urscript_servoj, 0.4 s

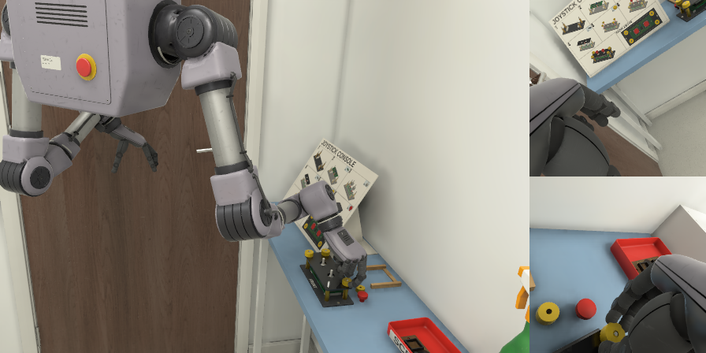R joints -13 20 91 -15 -91 112, 286 -507 865, 0 0 -100, -31 -95 0, 17, tips 16 31 124, 22 62 125, 5 63 125, -12 42 56, -28 40 51. L joints -17 -2 139 25 -94 -39, 320 189 1019, 0 0 -100, -70 72 0, 96, tips 15 12 123, 26 -105 124, 5 -106 125, -16 -106 122, -40 -102 103. Torso joints 615. Base. Camera -721 -684 1484, 87 37 -34, 41 -91 6
servoj([-0.2210, 0.3545, 1.5870, -0.2575, -1.5908, 1.9530]) # right
rq_move(210) # right
set_thumb([0.016, 0.031, 0.124]) # right
set_index([0.022, 0.062, 0.125]) # right
set_middle([0.005, 0.063, 0.125]) # right
set_ring([-0.012, 0.042, 0.056]) # right
set_little([-0.028, 0.040, 0.051]) # right
servoj([-0.3029, -0.0288, 2.4298, 0.4303, -1.6449, -0.6747]) # left
rq_move(0) # left
set_thumb([0.015, 0.012, 0.123]) # left
set_index([0.026, -0.105, 0.124]) # left
set_middle([0.005, -0.106, 0.125]) # left
set_ring([-0.016, -0.106, 0.122]) # left
set_little([-0.040, -0.102, 0.103]) # left
set_torso([0.615])
set_base([0.000, 0.000, 0.0000])

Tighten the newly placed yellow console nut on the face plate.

servoj([-0.2232, 0.3560, 1.5926, -0.2498, -1.5900, 1.9424]) # right
rq_move(207) # right
set_thumb([0.015, 0.029, 0.124]) # right
set_index([0.022, 0.062, 0.124]) # right
set_middle([0.005, 0.064, 0.125]) # right
set_ring([-0.012, 0.042, 0.057]) # right
set_little([-0.027, 0.040, 0.051]) # right
servoj([-0.3032, -0.0254, 2.4301, 0.4328, -1.6441, -0.6721]) # left
set_base([0.000, 0.000, 0.0001])
